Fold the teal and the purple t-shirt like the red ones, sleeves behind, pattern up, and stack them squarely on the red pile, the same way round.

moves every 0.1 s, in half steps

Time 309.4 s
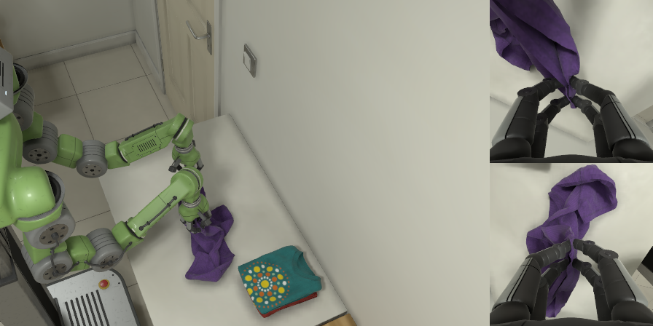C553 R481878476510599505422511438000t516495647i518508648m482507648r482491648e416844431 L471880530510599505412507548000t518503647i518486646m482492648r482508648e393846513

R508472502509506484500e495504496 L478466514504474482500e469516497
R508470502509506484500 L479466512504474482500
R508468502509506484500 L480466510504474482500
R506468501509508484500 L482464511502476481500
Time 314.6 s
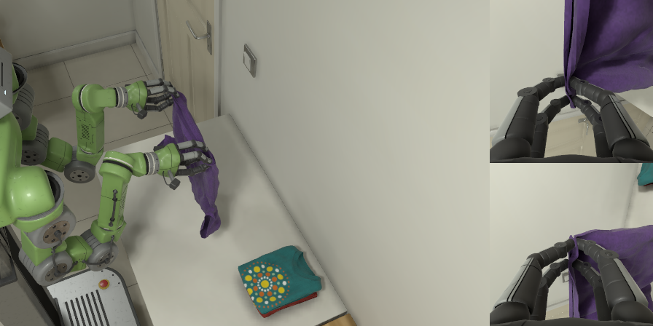C553 R488794480586531542472595487000t520499645i518511650m482506648r482491648e412845433 L460794538586531541472595486000t518502646i518486646m482492648r482507648e386848510

R497500501 L502500496
hold
hold
hold
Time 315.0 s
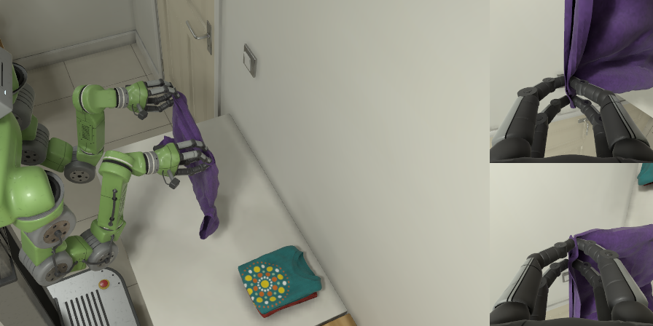C553 R488794480586531542472595487000t520499645i518511650m482506648r482491648e412845433 L460794537586531541472595486000t518502646i518486646m482492648r482507648e386848509

B499500500
B494501500
B484502500
R495498497 B472504500
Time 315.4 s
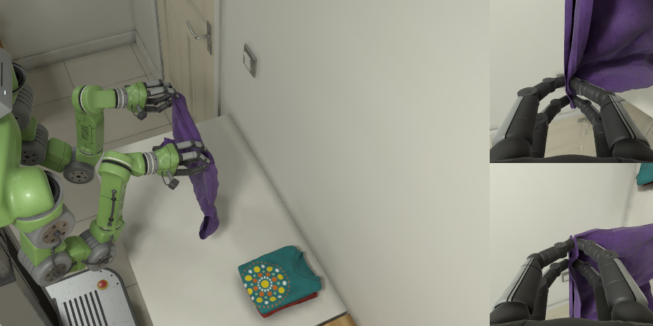C553 R487794480585531542472595487000t520499645i518511650m482506648r482491648e409845432 L459794537586532541471595486000t518502646i518486646m482492648r482507648e383848508

B460505500
B451506500
L488496497503500499500 B444507500
L494498499 B439508500
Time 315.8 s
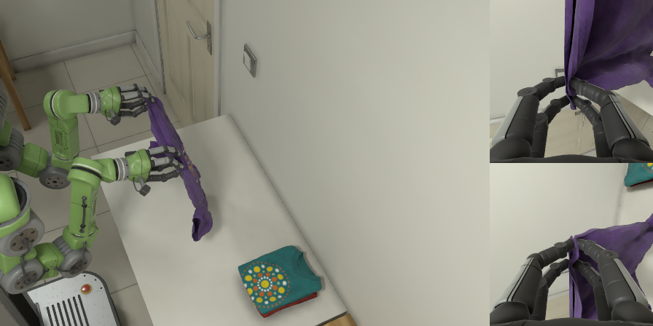C553 R466794473586531542472595487000t520499645i518511650m482506648r482491648e391845426 L439794530586531541472595487000t518502646i518486646m482492648r482507648e364848502

B434509500
B432509500
B433509499
B435509499
